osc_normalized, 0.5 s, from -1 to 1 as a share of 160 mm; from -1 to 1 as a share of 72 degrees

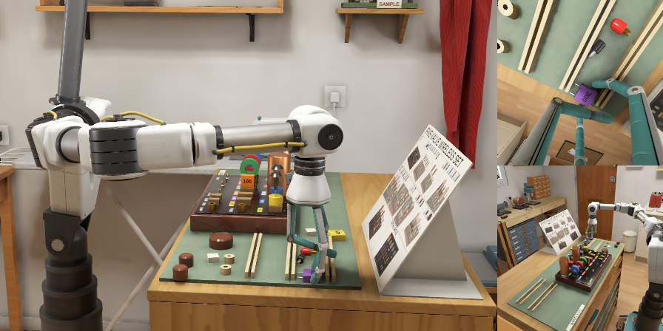R 622 -357 25, 0 0 -100, 100 -4 0, 67, tips 0 54 154, 29 17 200, -29 17 200. Base. Camera 610 -1574 527, -8 97 -23, 100 9 1

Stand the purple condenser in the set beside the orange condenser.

[-0.005, -0.001, -0.004, 0.000, 0.000, 0.000, 0.49, 0.000, 0.000, 0.000, -0.106, -0.063, 0.000, 0.106, -0.059, 0.003, 0.000, 0.000, 0.000]
